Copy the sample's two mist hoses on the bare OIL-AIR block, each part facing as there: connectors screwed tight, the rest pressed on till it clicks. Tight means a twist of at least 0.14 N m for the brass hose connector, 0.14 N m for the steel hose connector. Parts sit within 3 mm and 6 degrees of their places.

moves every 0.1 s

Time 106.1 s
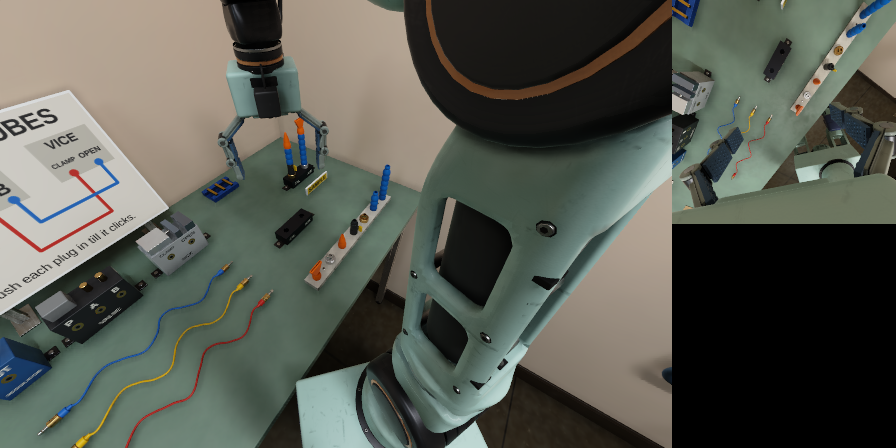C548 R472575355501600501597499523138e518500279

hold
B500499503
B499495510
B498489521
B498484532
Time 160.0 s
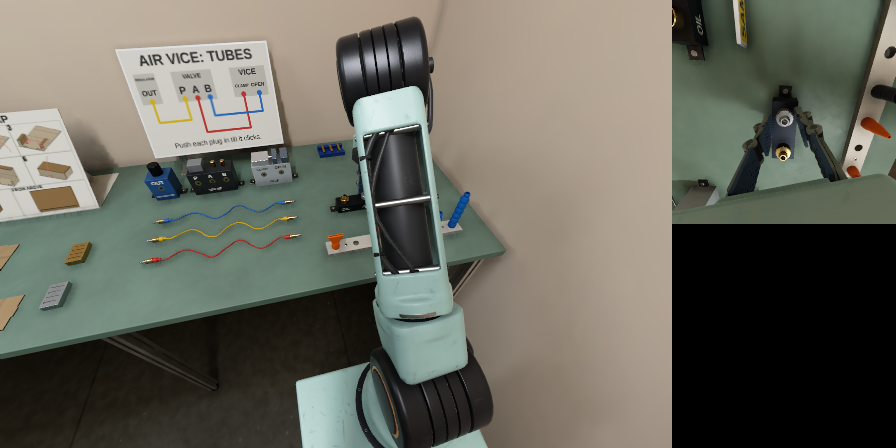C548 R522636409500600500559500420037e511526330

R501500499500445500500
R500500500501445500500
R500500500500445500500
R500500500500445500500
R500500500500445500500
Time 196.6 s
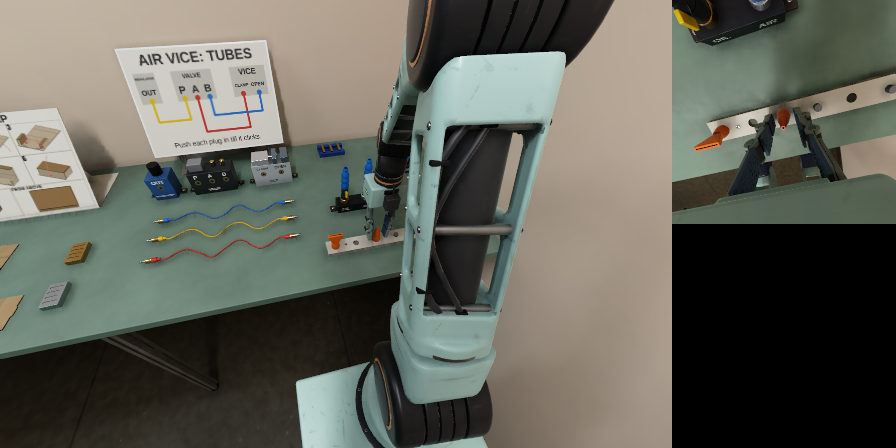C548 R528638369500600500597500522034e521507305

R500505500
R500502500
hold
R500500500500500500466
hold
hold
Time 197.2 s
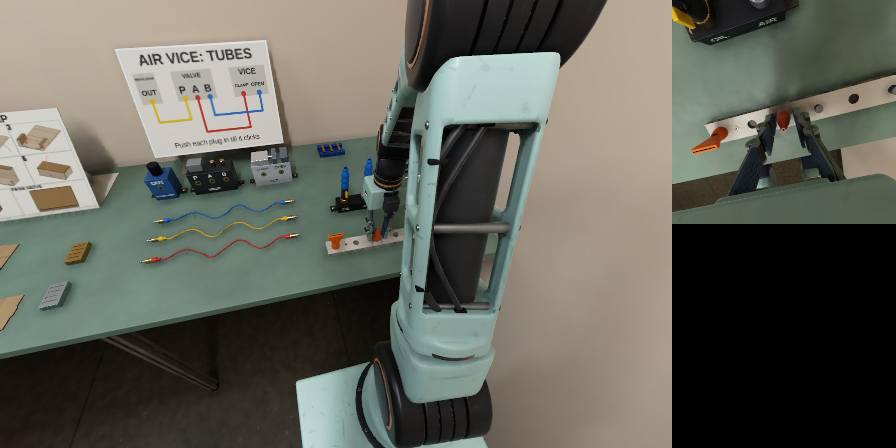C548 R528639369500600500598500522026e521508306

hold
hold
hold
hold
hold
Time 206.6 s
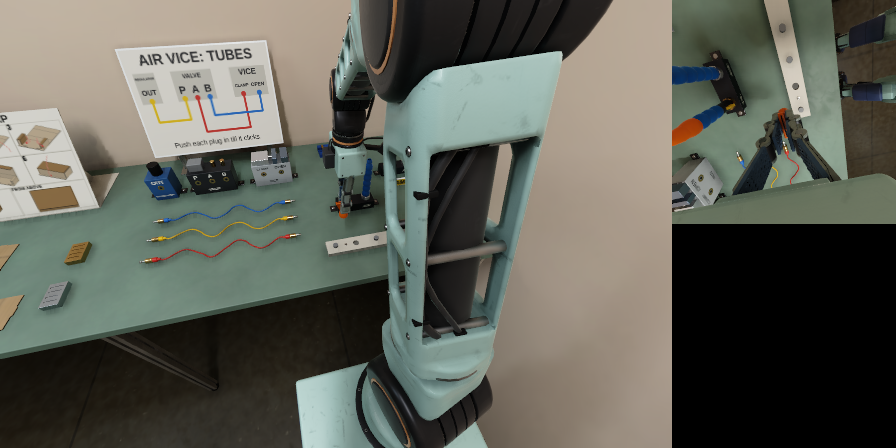C548 R505614375500600500523500403007e513504295

R518472535
R519472536
R518472536
R518472535
R518472535
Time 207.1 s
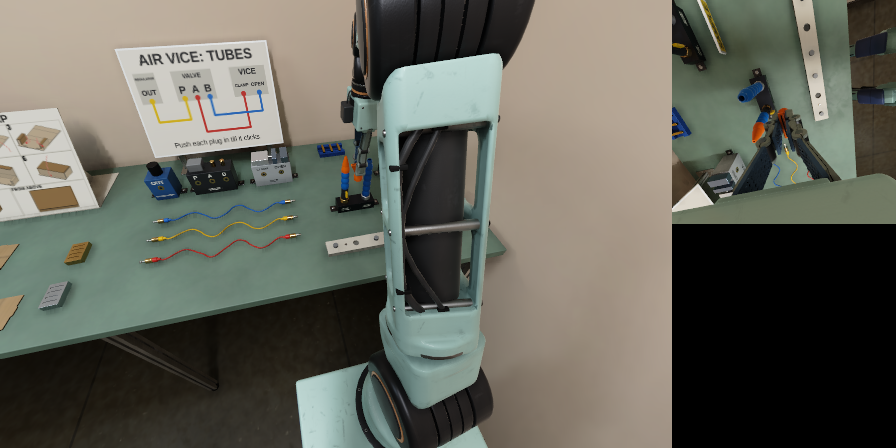C548 R515598394500600499523499403007e513509306

R518472536501499500500
R518475534
R515485528
R511495521
R505500512
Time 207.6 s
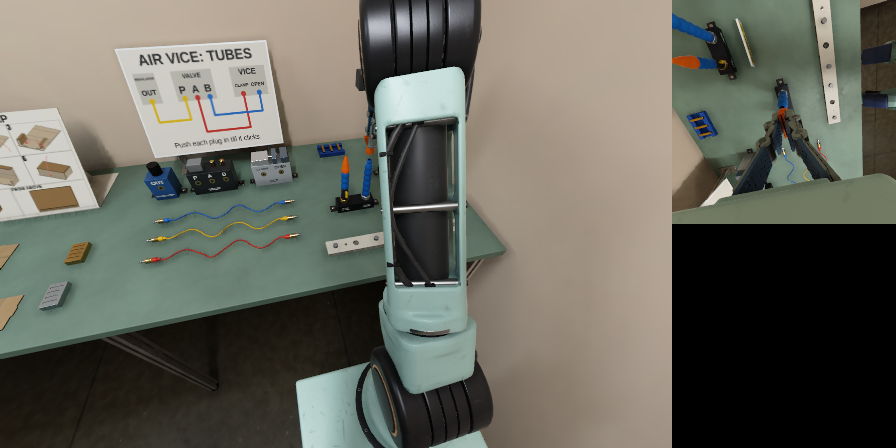C548 R522589408500600500523500403007e515517320

hold
hold
R500500500
R501502500
R501511500
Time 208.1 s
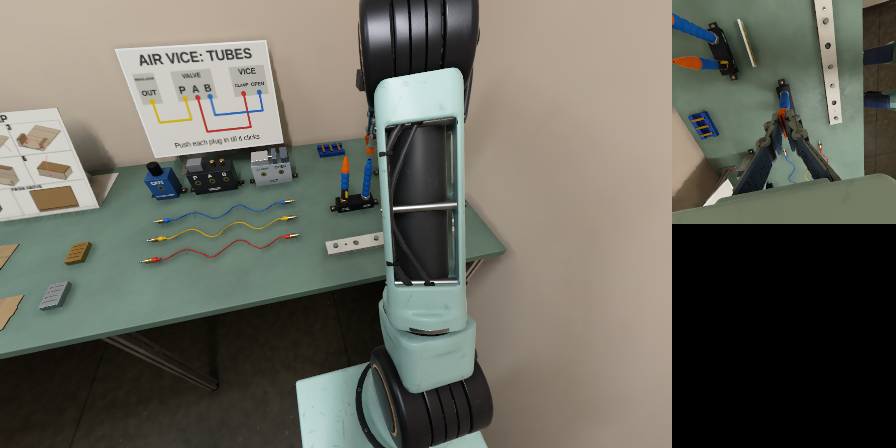C548 R523590409500600500523500403007e515517321

R502519499500501500500
R501519499
R500513500
R500510500
R501510500
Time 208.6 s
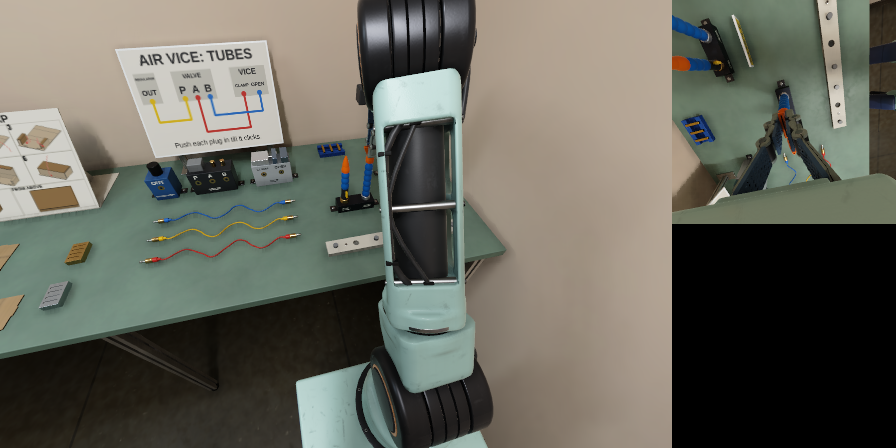C548 R523597409500600500522500403007e514517321

R501513499
R501516499
hold
hold
R501505500
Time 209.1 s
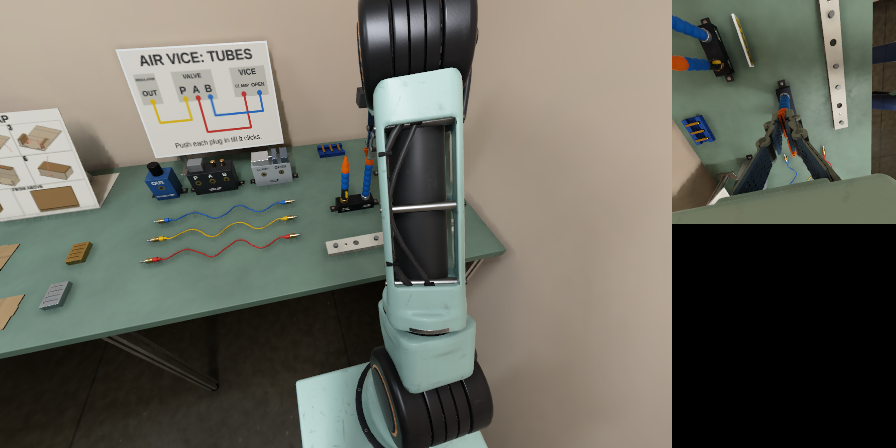C548 R523599409499600501522502403007e514517321

R501499501
R501497501
hold
hold
R500500500
hold
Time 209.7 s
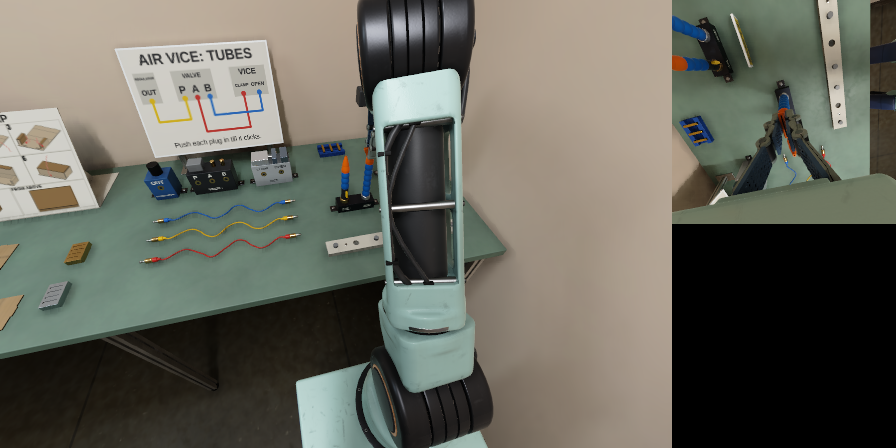C548 R523599409500600500522500403007e514518321

hold
hold
R500500500500500500514
hold
hold
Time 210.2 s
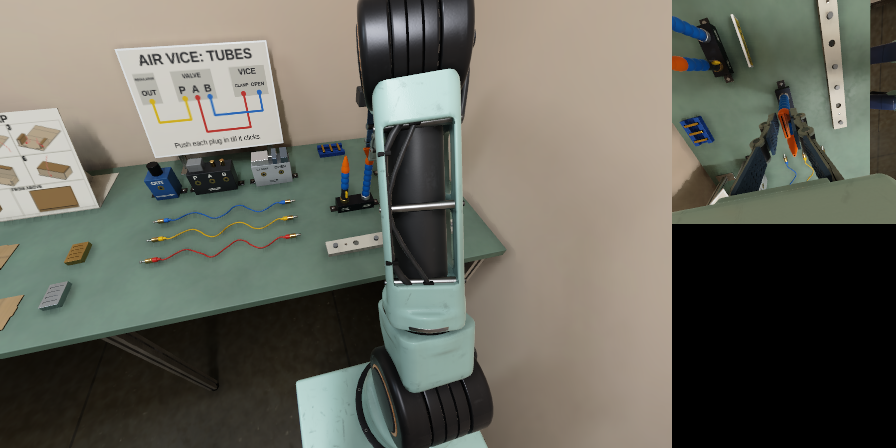C548 R523599409500600500522500403022e514518321

hold
hold
hold
R500485500
R501470499500500500540
R501461490500500500540
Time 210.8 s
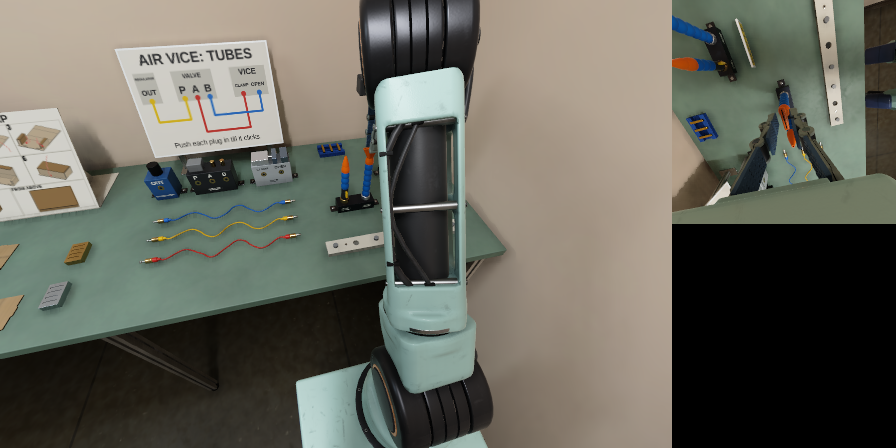C548 R523592409500600500522500403022e515517320

R501462479500500500540
R500472465500500500540
R500486455
R500495458
R500497468
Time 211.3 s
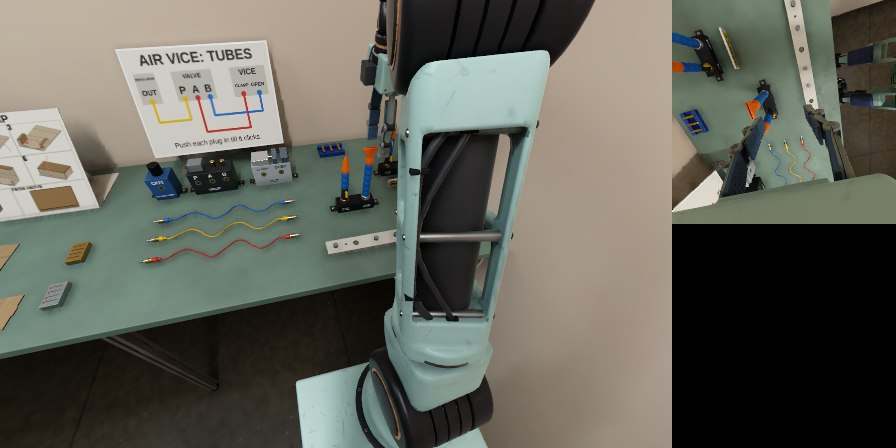C548 R523580389500600501522501403069e517506302

R500499483
hold
R500500500
hold
hold
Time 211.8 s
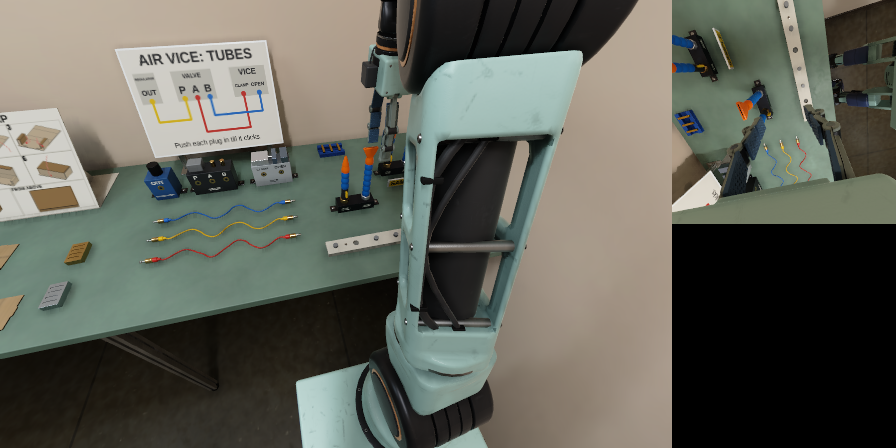C548 R523579386500600500522500403069e518505298

hold
hold
hold
hold
hold
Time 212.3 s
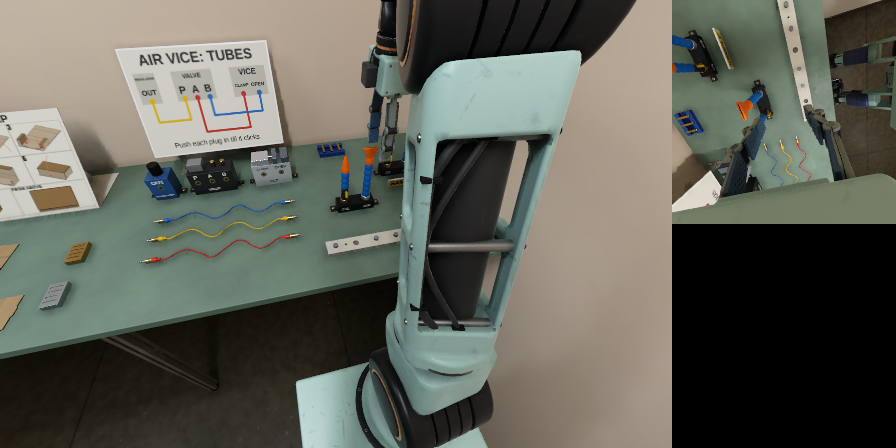C548 R523580386500600500522500403069e518505298

hold
hold
hold
hold
hold
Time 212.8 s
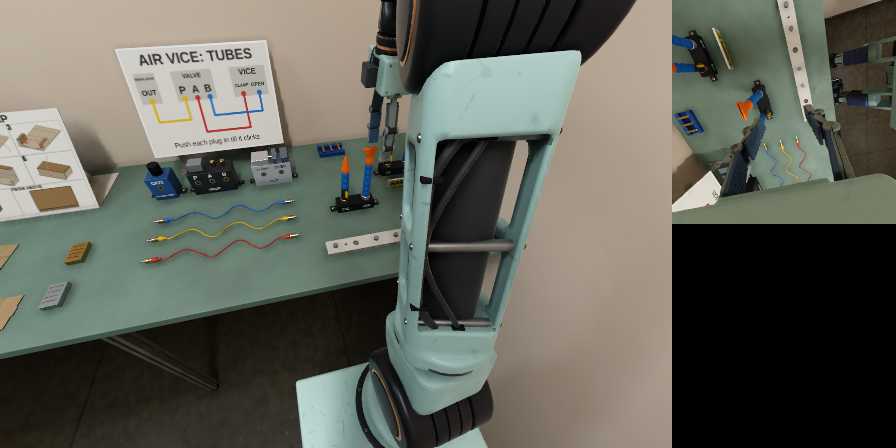C548 R523580386500600500522500403069e518505298

done
